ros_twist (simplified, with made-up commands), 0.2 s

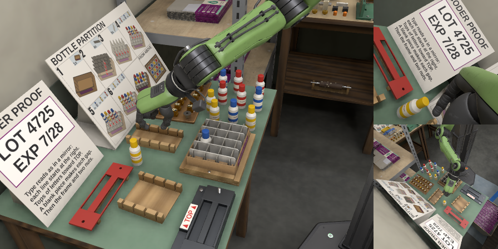R 423 -539 125, -15 -23 -96, 69 -72 6, 15, tips 15 25 125, 15 68 125, 6 43 74, -10 40 66. Base. Camera 871 25 688, -55 -56 -62, -68 73 -5

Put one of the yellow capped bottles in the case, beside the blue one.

twist: {linear: {x: 0.083, y: -0.079, z: -0.020}, angular: {x: 0.17, y: -0.04, z: -0.59}}
gripper: {position: 0.016}
thumb: {thumb_x: 0.000, thumb_y: 0.000, thumb_z: 0.000}
index: {index_x: 0.000, index_y: 0.000, index_z: 0.000}
middle: {middle_x: 0.000, middle_y: 0.000, middle_z: 0.000}
ring: {ring_x: 0.000, ring_y: 0.000, ring_z: 0.000}
cmd_vel: {linear: {x: 0.000, y: 0.000}, angular: {z: 0.00}}
